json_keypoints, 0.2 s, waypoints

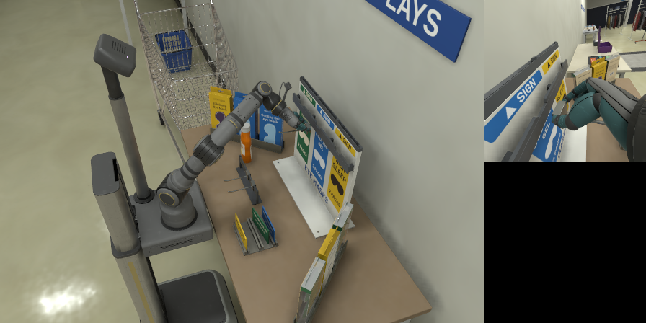R 594 -6 380, 79 -2 -62, -11 -99 -10, 14, tips 12 20 104, 13 55 105, 6 38 53. Base. Camera 10 -1111 1344, 21 70 -68, 95 -30 -3
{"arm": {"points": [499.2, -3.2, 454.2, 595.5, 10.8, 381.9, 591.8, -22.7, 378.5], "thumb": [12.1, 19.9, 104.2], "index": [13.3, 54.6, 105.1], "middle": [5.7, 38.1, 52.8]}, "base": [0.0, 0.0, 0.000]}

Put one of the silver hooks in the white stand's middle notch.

{"arm": {"points": [516.1, -10.6, 474.1, 614.0, 0.6, 404.9, 613.9, -19.4, 404.4], "thumb": [13.5, 35.5, 100.3], "index": [15.3, 40.1, 100.3], "middle": [5.7, 38.2, 52.8]}, "base": [-0.1, 0.1, 0.000]}
